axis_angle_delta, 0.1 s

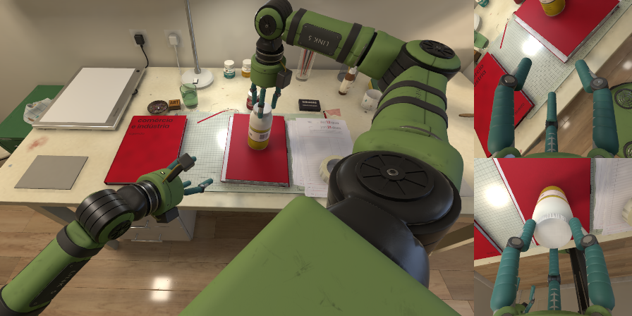R 411 -443 192, 1 0 -100, -48 -88 0, 52. L 382 -173 148, 19 -80 -58, -96 -27 5, 66. Camera 103 -50 605, 43 -41 -80, -69 -73 0

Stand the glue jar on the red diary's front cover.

right position: 0.0 0.0 -0.2; rotation: 0.99 0.10 -0.01 0.2; gripper: 4.3
left position: 0.0 0.0 0.0
